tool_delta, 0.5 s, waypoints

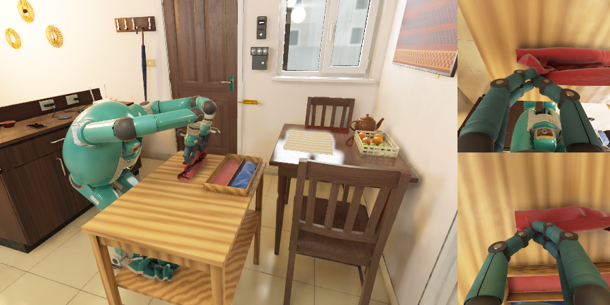R -205 503 1103, -24 97 8, 31 0 95, 0, tips 0 -6 146, 12 6 148, -12 5 147. L -157 506 1259, -24 97 8, -31 0 -95, 0, tips 0 7 146, 12 -4 147, -12 -6 147. Base. Camera 1356, 0 39 92, 100 1 0

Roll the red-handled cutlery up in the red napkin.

R453500529501508500501t500513494i500489495m500490496 L545501526500492500500t500488494i500509496m500508497 B500500500
